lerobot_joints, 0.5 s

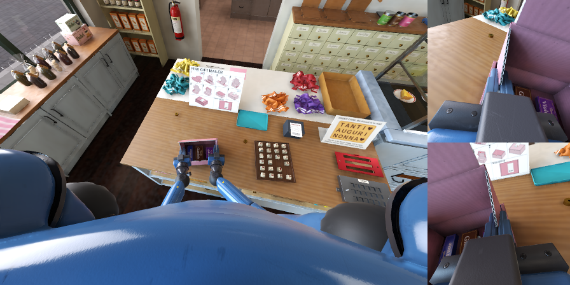R joints -47 -4 75 -86 -41 103, 503 19 119, 96 6 -28, 5 -100 -6, 6. L joints -11 -21 90 -96 -23 107, 474 227 119, 93 22 -29, 24 -97 6, 6. Torso joints 777. Base. Camera 95 5 925, 48 3 -88, 7 -100 0
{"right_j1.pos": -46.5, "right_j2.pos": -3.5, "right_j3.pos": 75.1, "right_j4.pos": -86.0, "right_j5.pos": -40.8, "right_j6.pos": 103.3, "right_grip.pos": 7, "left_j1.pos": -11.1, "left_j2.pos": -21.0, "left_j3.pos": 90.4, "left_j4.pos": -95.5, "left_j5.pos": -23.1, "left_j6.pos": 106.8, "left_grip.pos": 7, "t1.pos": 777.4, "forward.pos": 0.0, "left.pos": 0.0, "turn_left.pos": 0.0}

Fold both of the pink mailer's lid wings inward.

{"right_j1.pos": -46.4, "right_j2.pos": -2.9, "right_j3.pos": 69.5, "right_j4.pos": -98.3, "right_j5.pos": -40.8, "right_j6.pos": 115.0, "right_grip.pos": 0, "left_j1.pos": -9.6, "left_j2.pos": -20.1, "left_j3.pos": 84.3, "left_j4.pos": -121.1, "left_j5.pos": -24.0, "left_j6.pos": 131.2, "left_grip.pos": 28, "t1.pos": 777.2, "forward.pos": 0.0, "left.pos": 0.0, "turn_left.pos": 0.0}
